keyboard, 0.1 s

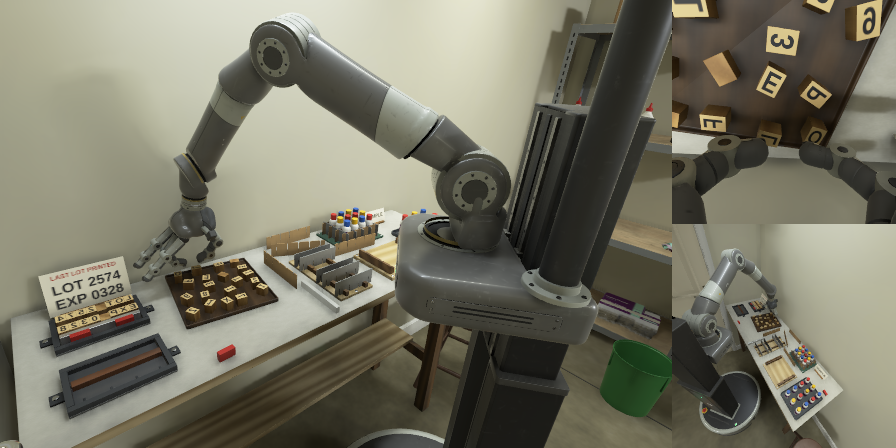R -368 517 890, -16 98 8, -72 -6 -69, 27, tips 0 -26 158, 30 124 157, 0 24 160, -30 125 157. Base. Camera 571, 2 39 92, 100 -6 0

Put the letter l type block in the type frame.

> d1 f1 w5 e1
